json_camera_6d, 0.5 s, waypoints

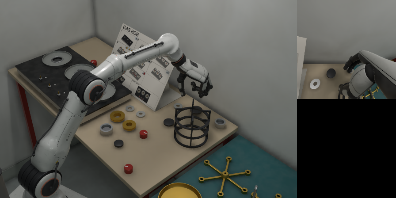R 197 -29 1743, -4 79 61, 100 -2 9, 58, tips 22 27 176, 33 106 178, 9 106 178, -14 57 94, -30 55 84. Base. Camera 1187, 0 -79 -61
{"arm": {"position": [0.197, -0.029, 1.743], "rotation": [-0.080, -0.614, 0.785, 0.996, -0.020, 0.086], "gripper": 0.058, "thumb": [0.022, 0.027, 0.176], "index": [0.033, 0.106, 0.178], "middle": [0.009, 0.106, 0.178], "ring": [-0.014, 0.057, 0.094], "little": [-0.030, 0.055, 0.084]}, "base": [0.000, 0.000, 0.000]}

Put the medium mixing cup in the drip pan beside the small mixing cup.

{"arm": {"position": [0.324, 0.062, 1.741], "rotation": [0.247, -0.594, 0.765, 0.969, 0.170, -0.181], "gripper": 0.058, "thumb": [0.022, 0.027, 0.176], "index": [0.033, 0.106, 0.178], "middle": [0.009, 0.106, 0.178], "ring": [-0.014, 0.057, 0.093], "little": [-0.030, 0.055, 0.084]}, "base": [0.000, 0.000, 0.000]}
